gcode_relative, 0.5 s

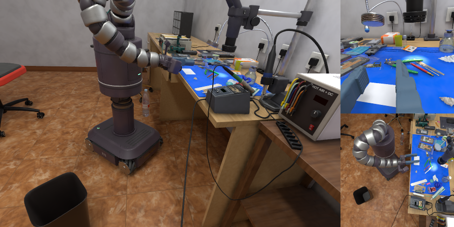R 454 128 816, 53 85 -9, 85 -52 11, 60. Camera 883 -801 1072, -43 74 -51, 84 54 8

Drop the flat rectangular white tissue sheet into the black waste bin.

G91 G1 X3.6 Y18.0 Z-4.4 A4.8 B3.6 C-5.2 S60.4
